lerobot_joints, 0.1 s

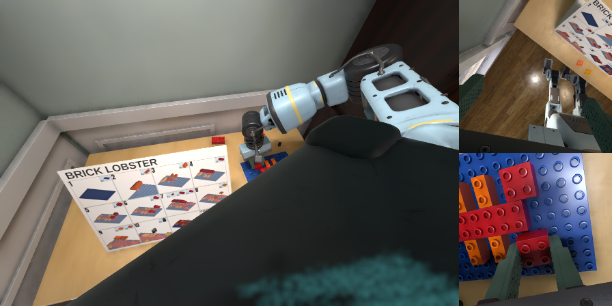R joints 109 56 -124 107 -97 68 70, 380 -346 35, -20 -11 -97, 29 94 -16, 30. L joints 11 140 44 84 -40 112 -150, 372 332 633, 0 0 -100, 0 -100 0, 110. Torso joints 448. Base. Head -35 54. Camera 150 -42 612, 48 -34 -81, -58 -82 0
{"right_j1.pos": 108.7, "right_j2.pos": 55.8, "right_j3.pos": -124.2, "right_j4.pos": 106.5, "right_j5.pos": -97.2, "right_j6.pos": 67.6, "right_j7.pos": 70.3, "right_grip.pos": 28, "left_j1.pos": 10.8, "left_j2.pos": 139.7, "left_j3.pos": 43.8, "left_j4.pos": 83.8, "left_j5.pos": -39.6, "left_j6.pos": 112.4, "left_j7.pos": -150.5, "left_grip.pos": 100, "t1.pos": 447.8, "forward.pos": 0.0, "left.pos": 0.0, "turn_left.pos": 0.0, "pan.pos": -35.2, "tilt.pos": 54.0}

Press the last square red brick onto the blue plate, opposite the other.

{"right_j1.pos": 107.6, "right_j2.pos": 56.3, "right_j3.pos": -123.1, "right_j4.pos": 106.8, "right_j5.pos": -98.2, "right_j6.pos": 67.8, "right_j7.pos": 70.5, "right_grip.pos": 0, "left_j1.pos": 11.0, "left_j2.pos": 139.8, "left_j3.pos": 43.9, "left_j4.pos": 83.6, "left_j5.pos": -39.5, "left_j6.pos": 112.6, "left_j7.pos": -150.5, "left_grip.pos": 100, "t1.pos": 446.7, "forward.pos": 0.1, "left.pos": 0.0, "turn_left.pos": 0.0, "pan.pos": -35.2, "tilt.pos": 54.0}
